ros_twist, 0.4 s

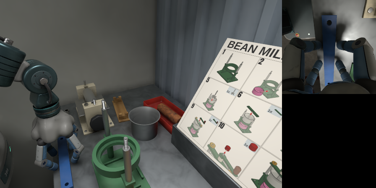R 342 -92 27, 0 0 -100, 65 -76 0, 59, tips 0 -39 157, 39 0 158, 0 39 157, -39 0 158. Base. Camera 366 -527 431, 45 75 -48, 85 -52 -2

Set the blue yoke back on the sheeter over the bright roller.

twist: {linear: {x: 0.000, y: 0.000, z: -0.001}, angular: {x: 0.00, y: 0.00, z: 0.00}}
gripper: {position: 0.049}
thumb: {thumb_x: 0.000, thumb_y: 0.012, thumb_z: 0.000}
index: {index_x: -0.012, index_y: 0.000, index_z: 0.000}
middle: {middle_x: 0.000, middle_y: -0.013, middle_z: 0.000}
ring: {ring_x: 0.010, ring_y: 0.000, ring_z: 0.001}
cmd_vel: {linear: {x: 0.000, y: 0.000}, angular: {z: 0.000}}
